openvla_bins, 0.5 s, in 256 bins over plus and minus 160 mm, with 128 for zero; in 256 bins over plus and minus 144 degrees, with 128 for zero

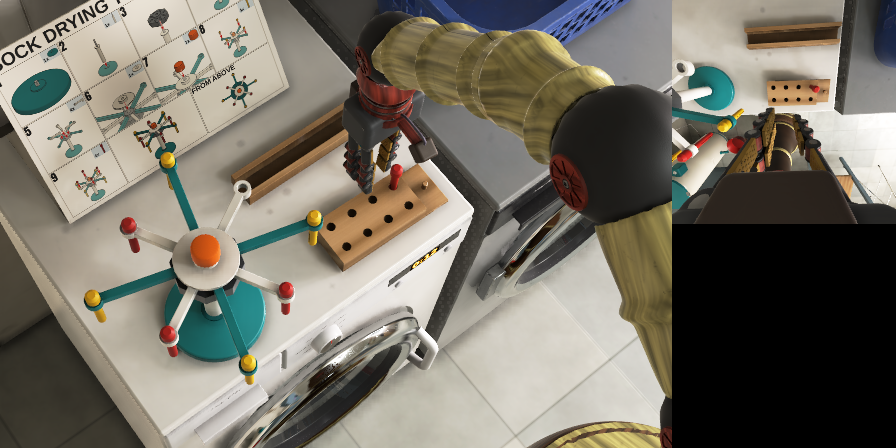R 49 -77 1411, -5 42 90, 79 -53 30, 28. Base. Camera 1496, 5 -41 -91

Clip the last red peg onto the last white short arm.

159 109 212 128 128 128 55 128 128 128
